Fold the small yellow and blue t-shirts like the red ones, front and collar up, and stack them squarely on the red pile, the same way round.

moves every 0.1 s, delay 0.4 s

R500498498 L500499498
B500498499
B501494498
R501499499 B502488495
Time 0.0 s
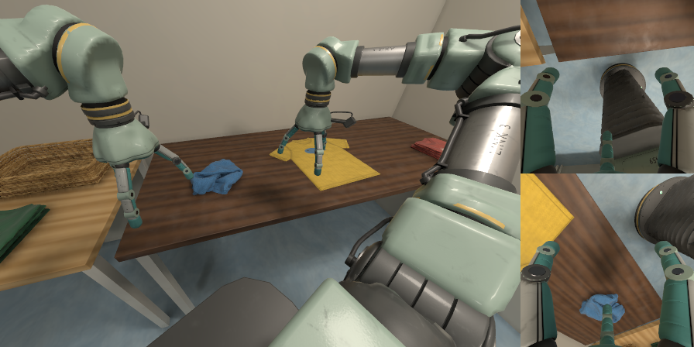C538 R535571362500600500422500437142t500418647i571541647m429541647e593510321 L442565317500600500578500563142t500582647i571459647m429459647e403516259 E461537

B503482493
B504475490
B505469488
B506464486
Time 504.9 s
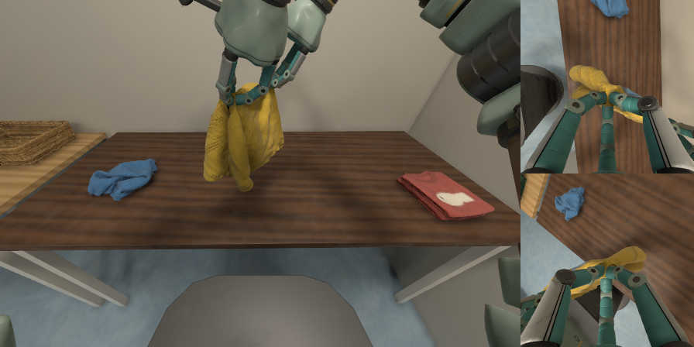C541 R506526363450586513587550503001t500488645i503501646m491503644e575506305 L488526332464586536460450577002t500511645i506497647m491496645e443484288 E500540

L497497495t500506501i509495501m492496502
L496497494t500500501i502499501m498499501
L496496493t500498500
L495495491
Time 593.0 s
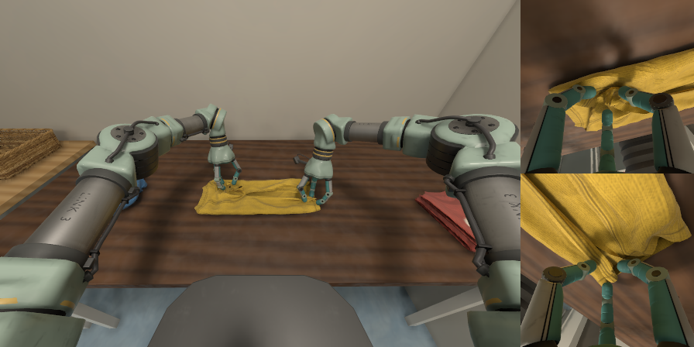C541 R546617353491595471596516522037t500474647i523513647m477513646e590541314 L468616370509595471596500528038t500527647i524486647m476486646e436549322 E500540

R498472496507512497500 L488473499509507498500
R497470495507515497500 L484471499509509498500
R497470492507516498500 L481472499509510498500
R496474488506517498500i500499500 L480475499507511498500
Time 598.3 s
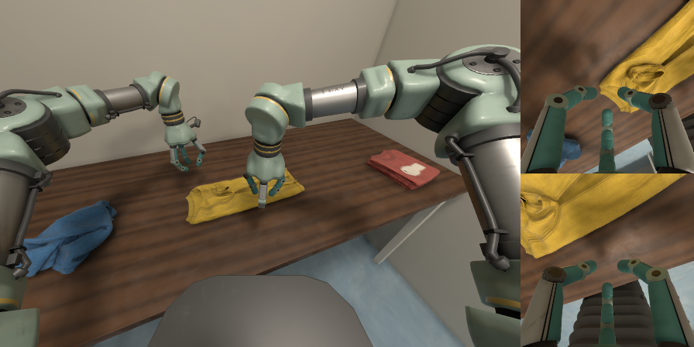C541 R497591331496600504579506439037t500474647i523513647m477513646e567519314 L439595370507600494598494517035t500526646i522487646m478487646e405533310 E500540

R454511499502510498500 L501512494499484502500
R454514499502507499500 L502515494499489502500
R453518500 L502517494500494501500
R453523500 L502519495
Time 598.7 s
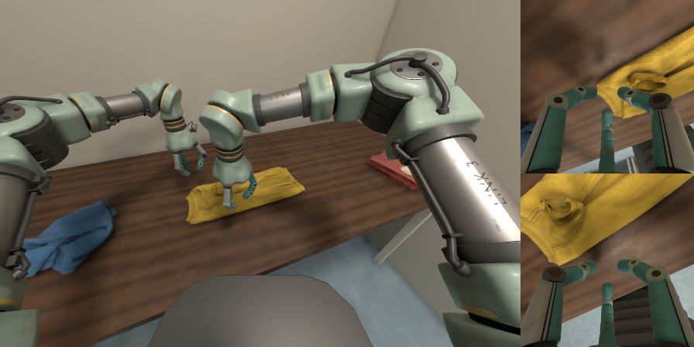C541 R479594332500600507571505430037t500474647i523513647m477513646e547520315 L439599369507600494593496538035t500526646i522487646m478487646e403535309 E500540

R456527500 L501520495
R463530499 L501520495
R473530499 L501519496
R484525499 L502515497
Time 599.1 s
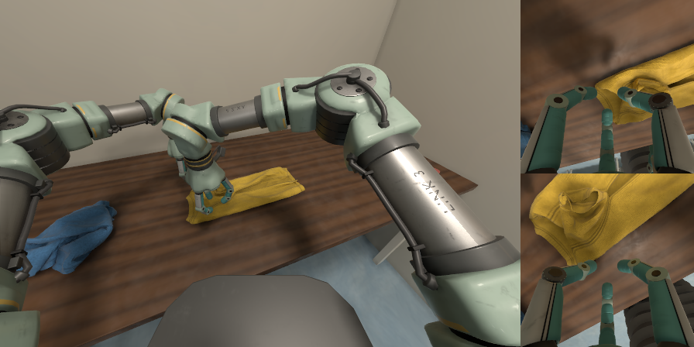C541 R462600332502600508567505426037t500474647i523513647m477513646e529526314 L439605367506600494588498547035t500526646i522487646m478487646e402539309 E500540

R492519498 L502511498
R497511499
hold
R501500499500500500500
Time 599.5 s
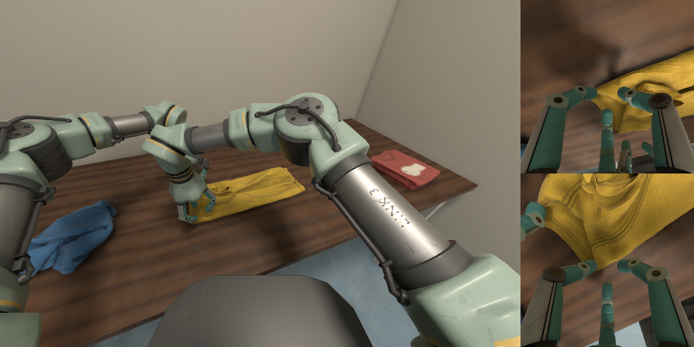C541 R452611332502600508567505426037t500474647i523513647m477513646e518535312 L440612366506600494588498547035t500526646i522487646m478487646e401543309 E500540

hold
hold
hold
hold
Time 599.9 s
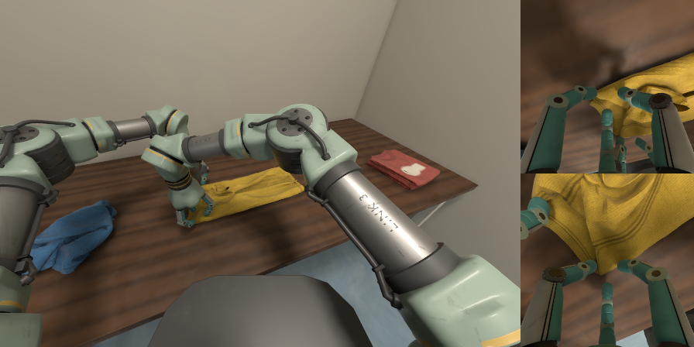C541 R451614332502600509567505426037t500474647i523513647m477513646e516537312 L440614366506600494588497547035t500526646i522487646m478487646e401544310 E500540

hold
R502498499 L502498499
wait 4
R502503499501500501500 L501503498
R502507499 L501507498499500500500
R502511499502500501500 L501511497498500500500
R501512500502500501500 L501511498498500499500
R501512500502500502500 L501511497498500499500
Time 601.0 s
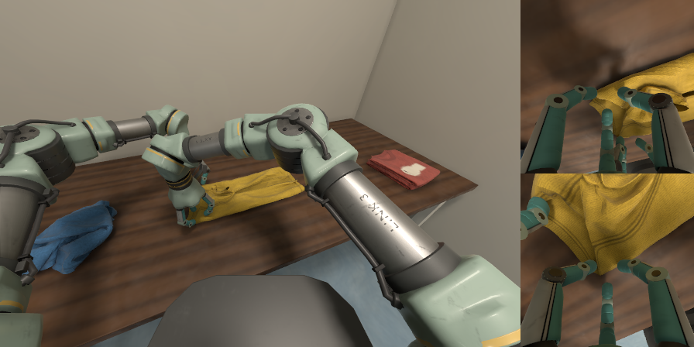C541 R451614333502600509567505426037t500474647i523513647m477513646e517537312 L440614366506600494588497547035t500526646i522487646m478487646e401544310 E500540

R501510500502500502500 L500510497498500499500
R501507499 L501507498
hold
Ri500501500
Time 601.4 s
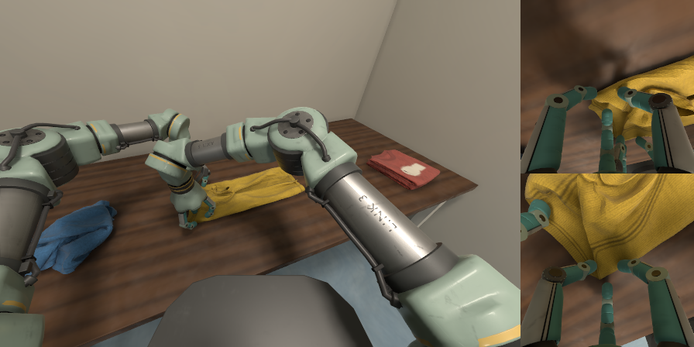C541 R451618333500599511567508426037t500474647i523513647m477513646e517540313 L440618366507599492588498547035t500526646i522487646m478487646e401547310 E500540

hold
Rm500500501 Li501501500
hold
Rt500505500i496499500m503498500 Lt500496500i497503500m504502500
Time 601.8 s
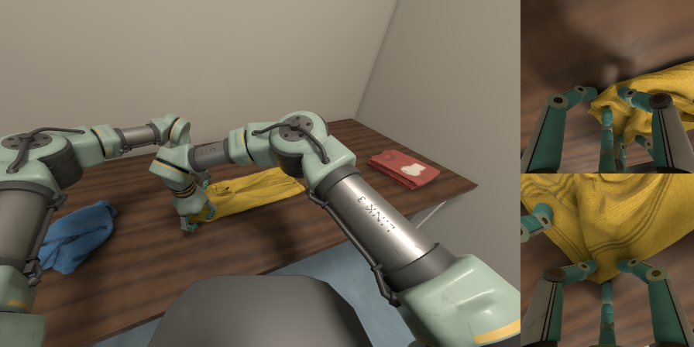C541 R451620333499599512566510426036t500474647i523512646m477513646e518541314 L440620366507599490588498547036t500526646i522487646m478487646e401548311 E500540

R502501500m504498500
Rt500505500i496498500m504498500 Lt500496500i496502500m504502500
Rt500505500i496498500m503498500 Lt500496500i496502500m504503500
Rt500505500m503498501 Lt500496500i496502500
Rt500505500i497498501m504498501 L500500498t500496500i496502500m504503500
Rt500505500i497498501m504498500 Lt500496500i496502500m504502500
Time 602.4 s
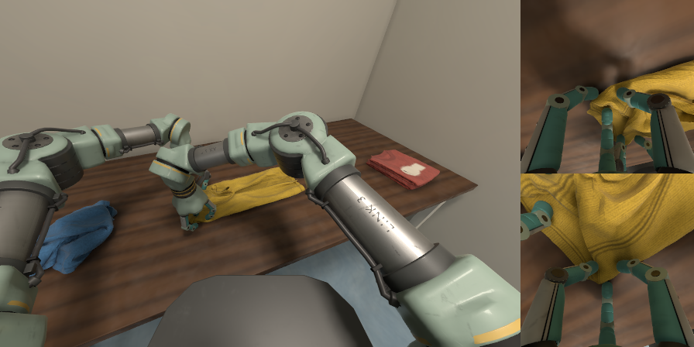C541 R451620333499599512566510426030t500478647i520512646m480511646e518541314 L440620366508599490588498547029t500523646i520489646m481488646e402548311 E500540

Rt500505500i496498500m505497500 Lt500496500i496502500m504502500
Rt500505500i495498500m505497500 Lt500496500i496502500m504502500
Rt500505500m505497500 Lt500496500i496503500m504503500
Rt500506500i496498501m505497500 Lt500496500i496503500m505503500
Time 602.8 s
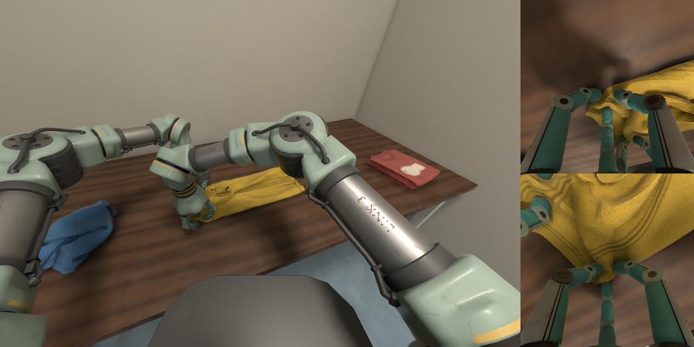C541 R451620333499599512566510426020t500484647i517509646m484509647e518541314 L440620366508599490588498547020t500518646i515491646m485491647e401548311 E500540

Rt500506499i496498500m505497499 Lt500496500i496503500m505503500
Rt500507499i500501500m506497499 Lt500495500i495503499m505503499
Rt500503499m507496499 Lt500495500i494503499m506504499
Rt500508496i491496496m509494495 Lt500500499i494503499m506504499
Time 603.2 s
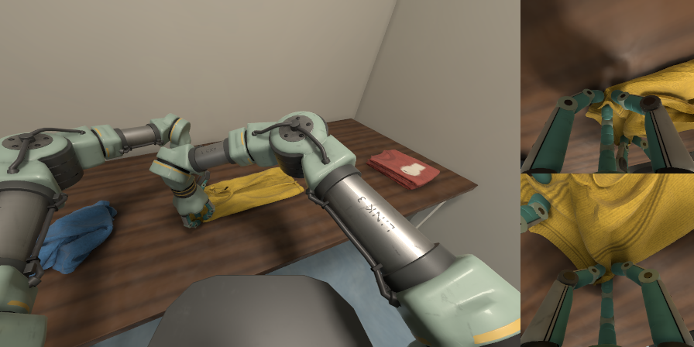C541 R451620333499599512566510426010t500489647i514507646m489506647e518541314 L440620366508599490588498547011t500515646i511493647m489493647e401548311 E500540

Rt500521487i476486485m524485482 Li495503499m506504499
Rt500531478i465480471m535479466 Lt500496499i495502498m504502498
Rt500533475i465479467m537477462 Lt500484493i481510487m519510487
Lt500473484i468517472m531517472
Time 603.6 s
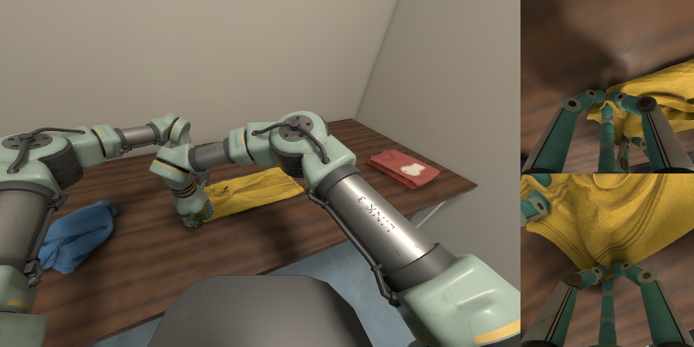C541 R451620333499599512567510426008t500491648i514508647m491507649e518541314 L440620366508599491588498547006t500512648i510495648m492495648e401548311 E500540

Lt500468477i461521460m539521460
hold
Lm538521461
R501500500 L501500498
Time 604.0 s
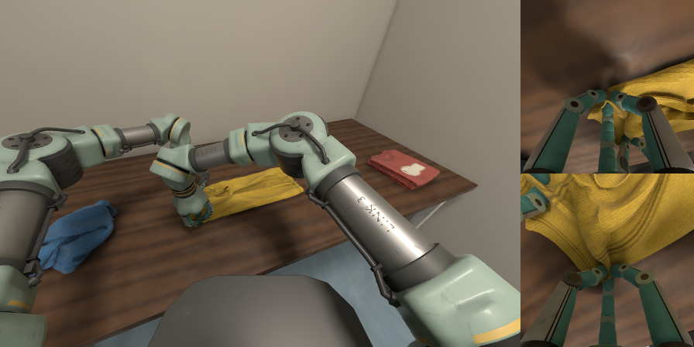C541 R451620333499599512567510426003t500493647i509506645m492506647e518541314 L440620366508599490588498547003t500511647i509496648m493497648e402548311 E500540

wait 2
R502500500 L501501498
hold
R502500501 L502501498
hold
L502501497
hold
R502501501
hold
L502501498
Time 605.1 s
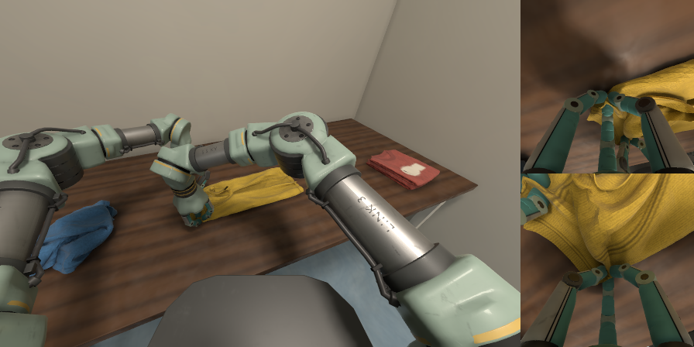C541 R451620334499599512567510426003t500493647i509506645m492506647e518541314 L441620366507599490588498547002t500510646i508496647m493497647e402548311 E500540

hold
R502501501
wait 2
R503497501 L502497499499500501500
R504492501 L504492500
R507485501500500501500 L506485501
R509478501 L508479502500500501500
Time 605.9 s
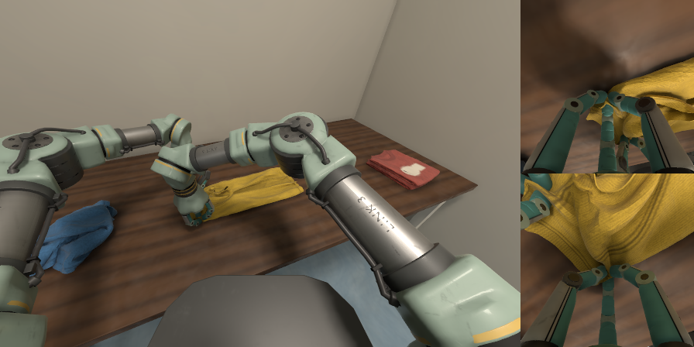C541 R451620334499599512567510426003t500493647i509506645m492506647e518541314 L441620365507599491588498547002t500510646i508496647m493497647e402548311 E500540

R511474500500500502500 L510474503500500502500
R512472501500500502500 L512472504
R514472502499500502500 L512471504499500503500
R514472503499500502500 L513472505
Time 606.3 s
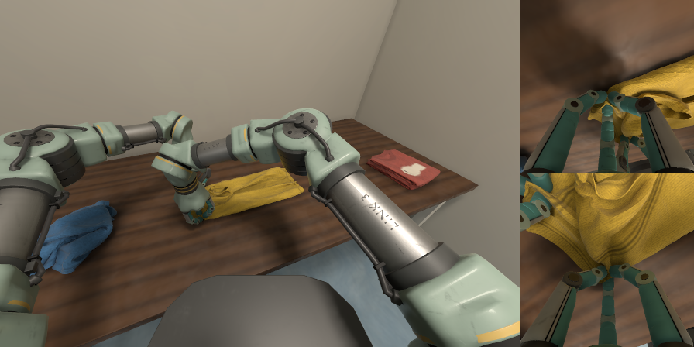C541 R453617334498599512566510426003t500493647i509506645m492506647e521538314 L442617366507599489588499547002t500510646i508496647m493497647e404545311 E500540

R514473503499500503500 L513472505499500503500
R514473503 L513473504
R514476502499500502500 L512475503500500502500
R512478502 L511478502500500502500
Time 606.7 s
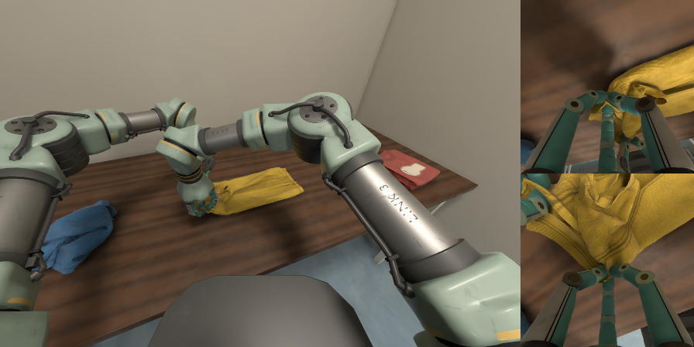C541 R457607336496599511566511426003t500493647i509506645m492506647e526532315 L446607368504599489588502547002t500510646i508496647m493497647e409540313 E500540

R510483501499500501500 L509483502
R507488500 L507487501
R504493499
R502496499
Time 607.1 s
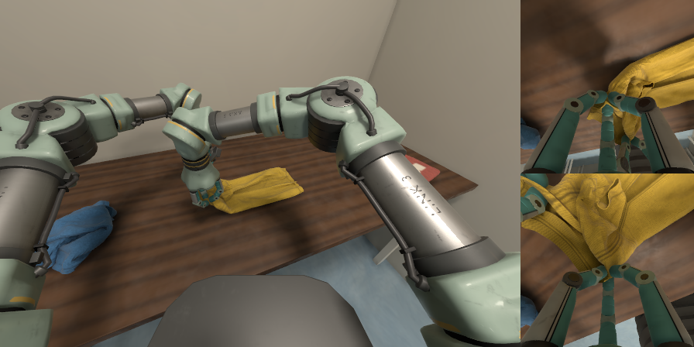C541 R461599337493599510566512426003t500493647i509506645m492506647e532527315 L450599369501599488588504547002t500510646i508496647m493497647e414535314 E500540

hold
hold
hold
hold
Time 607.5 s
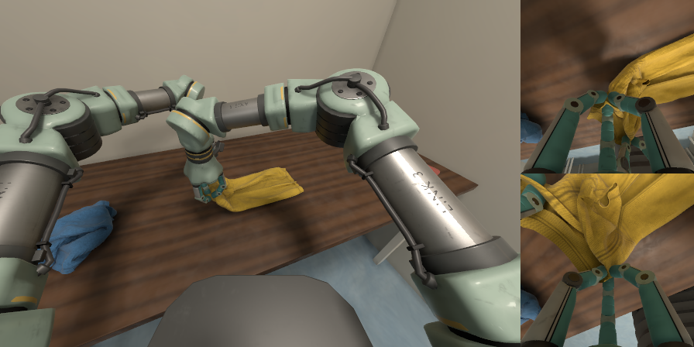C541 R462596337493599510566512426003t500493647i509506645m492506647e534526315 L451596370501599488588505547002t500510646i508496647m493497647e417533315 E500540

B502494500
B506484500
B510471500
B514460499
B518451499
R503499499500500501500 B521445499
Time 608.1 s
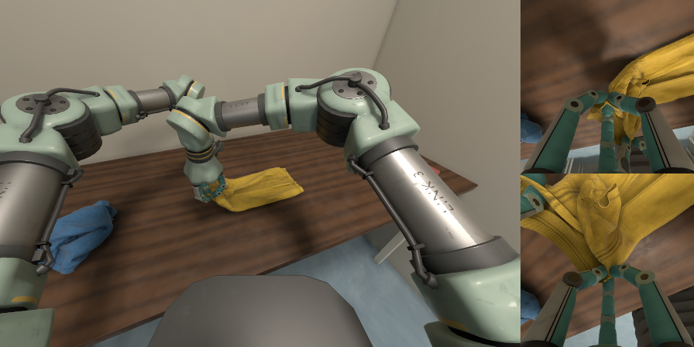C540 R463596337494599510566512426003t500493647i509506645m492506647e537526316 L452596370501599488588504547002t500510646i508496647m493497647e420533316 E500540

B521441499
B521441499
B521443499
L500497498500500500500 B519448499
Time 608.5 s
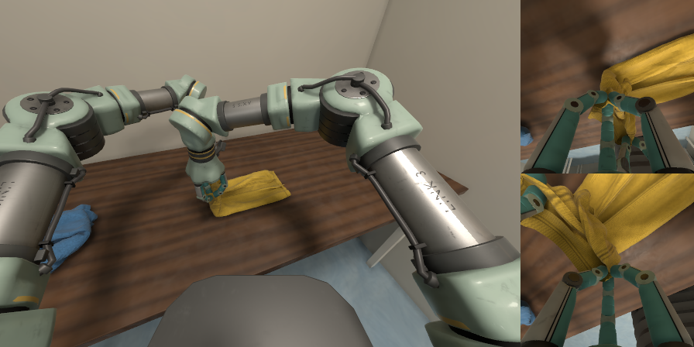C541 R463596338493599510566512426003t500493647i509506645m492506647e539526317 L452596370501599488588505547002t500510646i508496647m493497647e421533317 E500540

B516456499
L499499498 B512466499
R498498498 B508477500
B504489500
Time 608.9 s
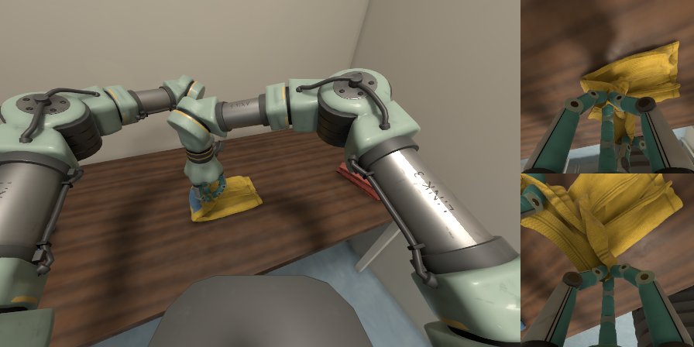C541 R462596337492599510566512426003t500493647i509506645m492506647e537526316 L451596370501599488588505547002t500510646i508496647m493497647e419533316 E500540

hold
hold
hold
hold
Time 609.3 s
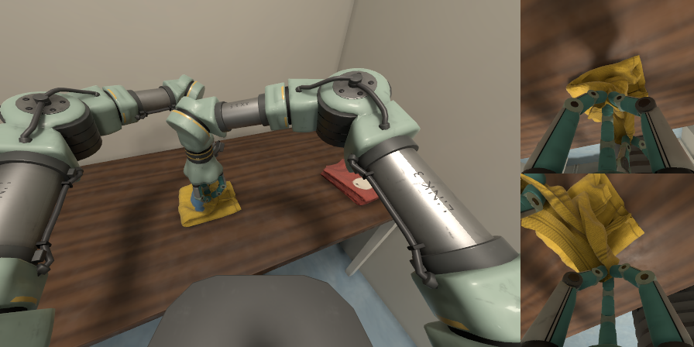C541 R462596337492599509566512426003t500493647i509506645m492506647e533525314 L450596369500599488588506547002t500510646i508496647m493497647e415533314 E500540

hold
hold
hold
L500498498
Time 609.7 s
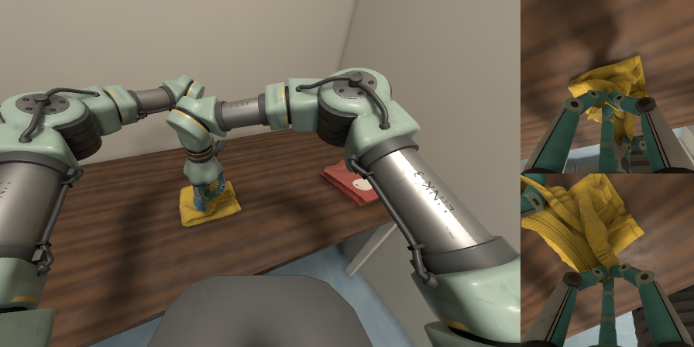C541 R463596337493599510566512426003t500493647i509506645m492506647e535526315 L451596370501599488588505547002t500510646i508496647m493497647e418533315 E500540

hold
hold
hold
hold
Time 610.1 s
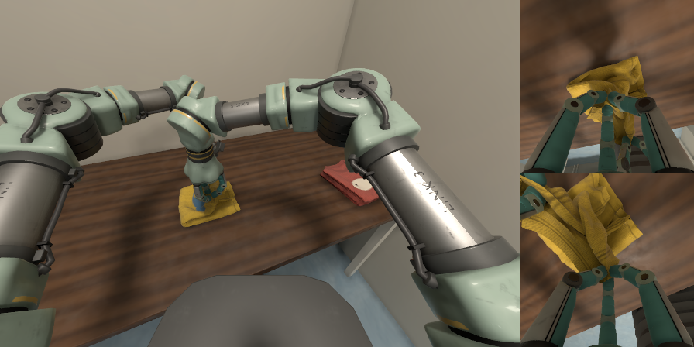C541 R462596337493599510566512426003t500493647i509506645m492506647e534526315 L451596370501599488588505547002t500510646i508496647m493497647e417533315 E500540

R503501500500500501500 L503501499500500501500
R505504500499500502500 L505503500499500502500
R509507502499500504500 L509507501499500504500
R512510503498500506500 L511510502498500506500
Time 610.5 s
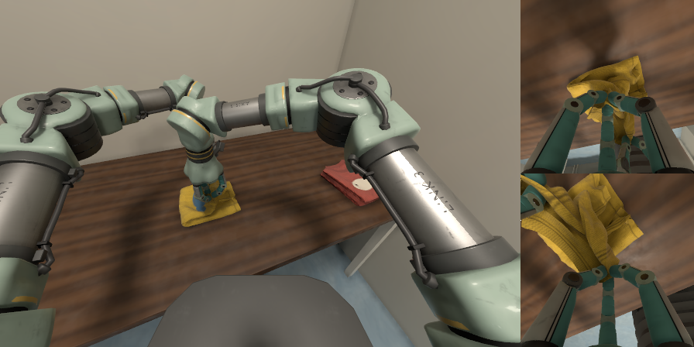C541 R463596337493599510566512426003t500493647i509506645m492506647e535526315 L451596370501599488588505547002t500510646i508496647m493497647e417533315 E500540

R514512503498499507500 L513513503498500507500
R514514504498499507500 L514514504498500508500
R514515504498499507500 L513515504498500508500
R513516504497500508500 L513515503497500508500
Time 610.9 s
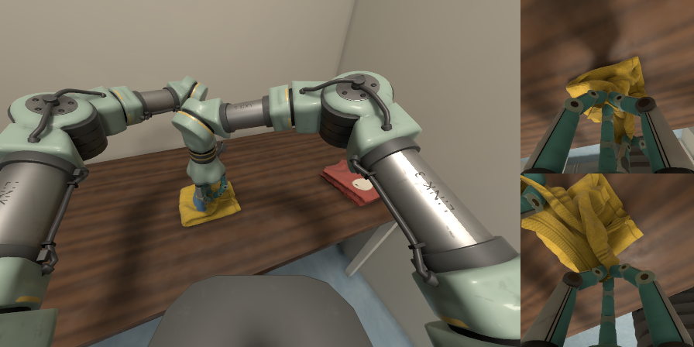C541 R464598338490599509565513425003t500493647i509506645m492506647e539528317 L453598370498599487588508547002t500510646i508496647m493497647e422534317 E500540

R513516503497500508500 L512516502497499508500
R512517503497500508500 L513516502497500508500
R512517503497500508500 L512517502498500508500
R511517502497500508500 L511517502498500508500
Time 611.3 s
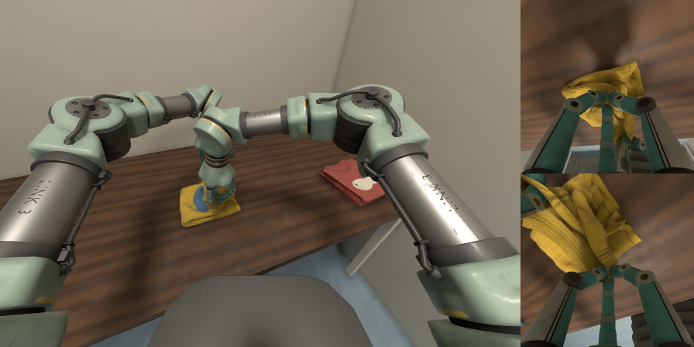C541 R468603339481598506565517426003t500493647i509506645m492506647e548534320 L457603372489598484587517546002t500510646i508496647m493497647e432537320 E500540

R510516502498500508500 L509516502498500508500
R508514501498500507500 L507513500498500507500
R506511501498500505500 L505510499499500505500
R504507500499500504500 L504506498499500503500
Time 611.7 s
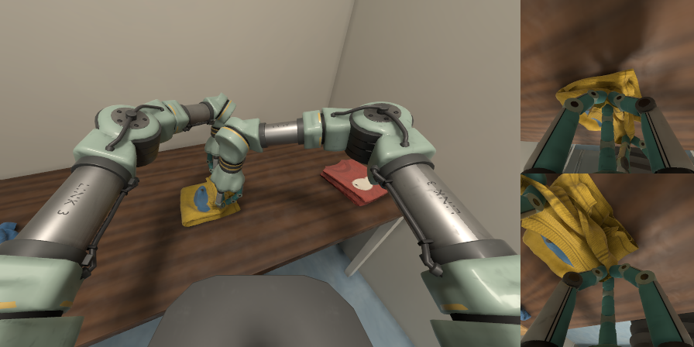C541 R472610341472596502563520425003t500493647i509506645m492506647e556542321 L460610373480596480585527546001t500510646i508496647m493497647e444543322 E500540

hold
L501501497
R500499499500500500500
hold
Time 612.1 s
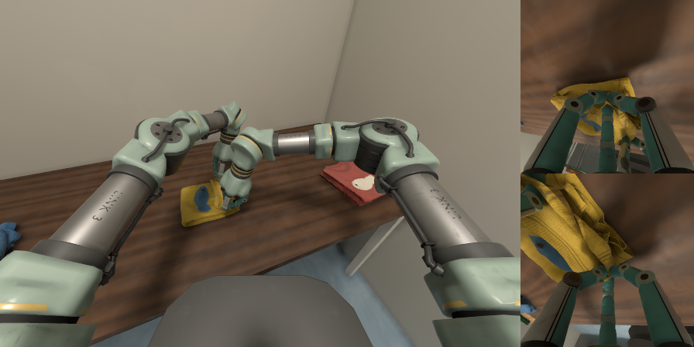C541 R474615341465594499561523424003t500493647i509506645m492506647e561548322 L462614374473594478582535545001t500510646i508496647m493497647e453549322 E500540

hold
hold
hold
R500499499 L499499496
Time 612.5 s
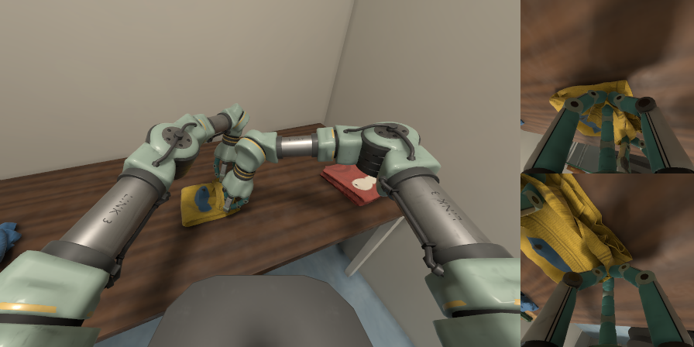C541 R474615342464593499561523424003t500493647i509506645m492506647e562548322 L463615375472593477582535545001t500510646i508496647m493497647e455550322 E500540

R499500499 L498500495
hold
L498499495
hold
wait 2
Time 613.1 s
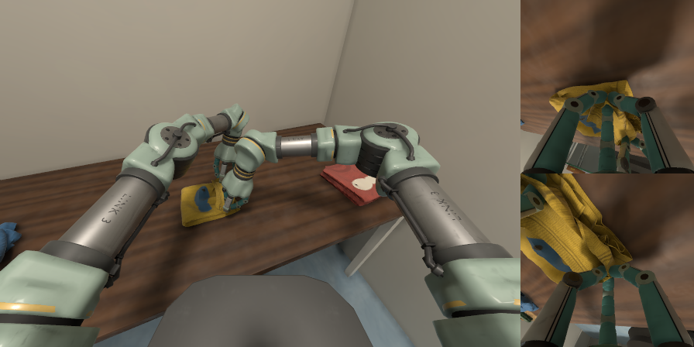C541 R474615342464593499561523424003t500493647i509506645m492506647e562548322 L463616374472593477582535545001t500510646i508496647m493497647e453549322 E500540

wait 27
Rt500526481i470482475m532480470 L500499497t500475482i467518469m532518469
Rt500509492i486491490m514490487 Lt500490493i484508487m515508487
R501499499t500492499i503501500m495501498 Lt500506500i504497498m495496498
Rt500488500i508505502m490504500 L500499497t500510501i509494500m490493500
Rt500488501i510506503m490505501 Lt500512502i510493501m488493501
Ri508505502 Lt500507501
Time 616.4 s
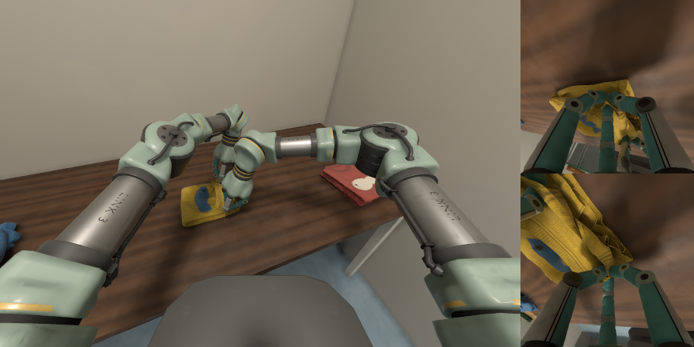C541 R474615342464593499561523424003t500493647i509506645m492506647e562548322 L463615374472593477582535545002t500510646i508496647m493497647e453549322 E500540

Rt500498500i503502500m498501500 Lt500502500i503498500m496498500
Rt500501500i499500500 Lt500499500i499500500m500500501
R501499499500500499500i499499500 L500499497500500499500i499500500m501501500
R502499499501500497500 L502500498501500497500
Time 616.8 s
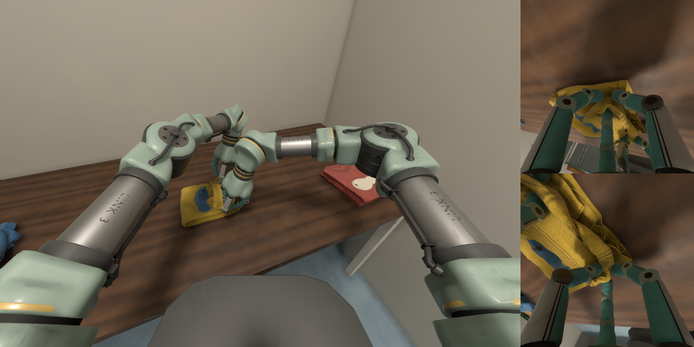C541 R474616342464593499561523424023t500480646i517510647m483510647e562548322 L463615374472593477582535545023t500520647i517491647m484490646e453549322 E500540

R504499500502500495500 L503500498502500495500
R506499501503500493500 L505500499503500493500
R507499502503500491500 L506499499503500492500
R508499502504500490500 L508499500504500490500
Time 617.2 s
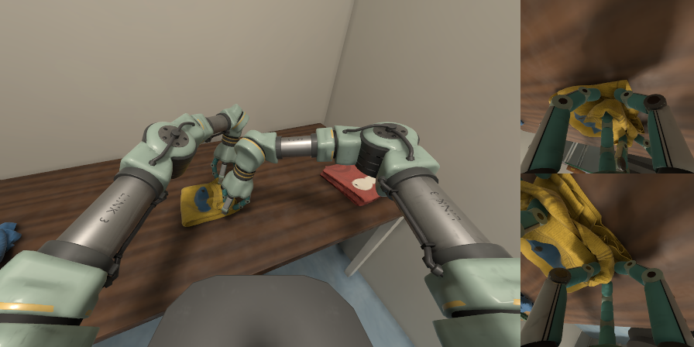C541 R474616342465594499561523424025t500480646i518510647m482510646e562548322 L463616374473594477582534545024t500520647i517490647m483490646e453549322 E500540

R510499502504500489500 L510498501504500490500
R511497503504500489500 L511497502504500489500
R512495503504500490500 L513495502504500490500
R513491504504500491500 L512493502504500490500
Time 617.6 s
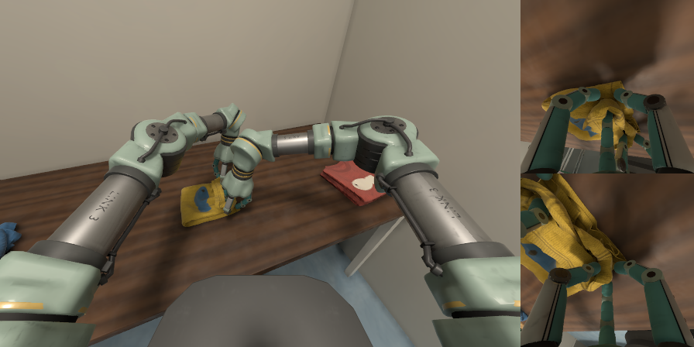C541 R477616343474596503563519425025t500480646i518510647m482510646e559544322 L466616375482596481585525546024t500520647i517490647m483490646e447548322 E500540

R512487503503500492500 L512487501503500492500
R511481502503500493500 L510481501503500493500
R507474501502500494500 L507473500502500494500
R504466500502500494500 L503466499502500494500
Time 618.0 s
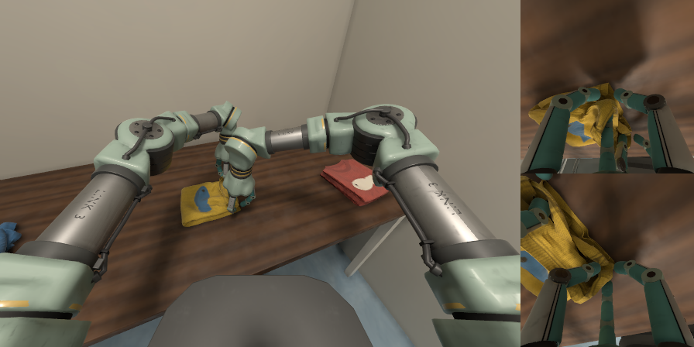C541 R481615344486599507565515426025t500480646i518510647m482510646e555539321 L470615377494599485587513547024t500520647i517490647m483490646e442547322 E500540

R500462499502500494500 L499462498502500495500
R497462497502500495500 L496462496502500495500
R495468496502500496500 L496467496502500496500
R496475497 L496475496
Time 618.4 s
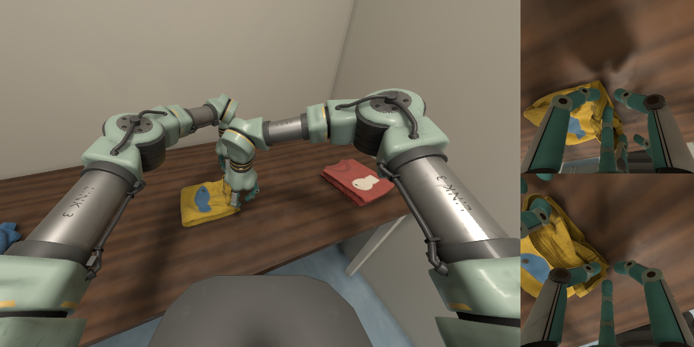C541 R484607345493599510566512426025t500480646i518510647m482510646e553531319 L473607378502599488588504547024t500520647i517490647m483490646e440543321 E500540

R498484498500500499500 L498485497500500499500
hold
hold
hold
